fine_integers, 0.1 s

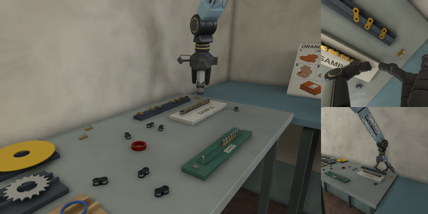R 766 -327 918, 4 -6 -100, 54 -84 7, 19, tips 0 -22 158, 30 124 157, 0 20 160, -30 122 160. Camera 221 524 1159, 65 -70 -30, -74 -68 0
76555,-32684,91786,29471,8669,302,1888,0,-2219,15788,3034,12429,15707,0,1998,16023,-3034,12186,15954

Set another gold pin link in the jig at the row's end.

80485,-37017,91765,29891,6565,323,1898,0,-2259,15799,3034,12411,15723,0,2009,16015,-3034,12539,15623
